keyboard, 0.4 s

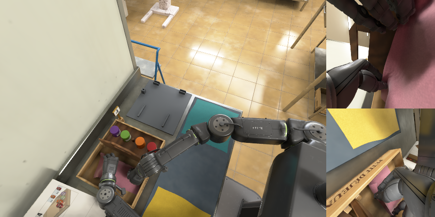R -148 819 160, -28 80 52, -45 37 -81, 0, tips 11 29 105, 15 41 105, 3 40 107, -10 38 102, -23 40 92. L -281 820 224, -45 70 56, -33 45 -83, 0, tips 13 -31 106, 19 -42 106, 4 -43 106, -11 -39 102, -24 -40 92. Base. Camera 857, -3 85 52, 100 3 0

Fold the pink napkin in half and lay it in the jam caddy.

R> a1 s1 z5 thumb -2 -21 7 index 1 21 5 middle -1 16 3 ring 0 10 0 little 0 8 -1 L> f1 z6 thumb -2 24 7 index 1 -21 6 middle 0 -13 2 ring 0 -10 0 little 0 -7 0
